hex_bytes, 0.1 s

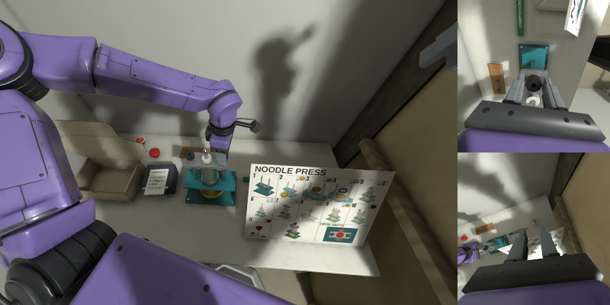R 336 118 283, 12 87 49, 97 0 -23, 28. L -17 442 330, -1 100 0, -20 -1 -98, 38. Base. Camera 692, 0 79 62, 100 0 0

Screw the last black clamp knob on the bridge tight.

800800800800800800B4E8008008008088015859AE800800800
